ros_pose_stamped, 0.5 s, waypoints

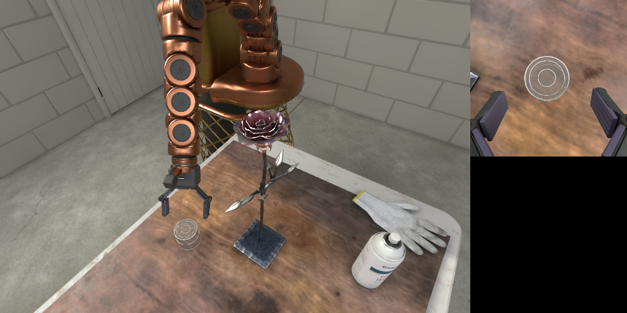R 234 -629 79, 30 -49 -82, -85 -52 0, 96. Camera 588 -819 662, -46 53 -71, 79 61 -6
pose: {position: {x: 0.2344, y: -0.6290, z: 0.0792}, orientation: {x: 0.832, y: -0.466, z: 0.264, w: 0.148}}
gripper: {position: 0.0960}

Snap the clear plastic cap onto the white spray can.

pose: {position: {x: 0.2520, y: -0.6546, z: 0.0338}, orientation: {x: 0.831, y: -0.465, z: 0.266, w: 0.150}}
gripper: {position: 0.0797}
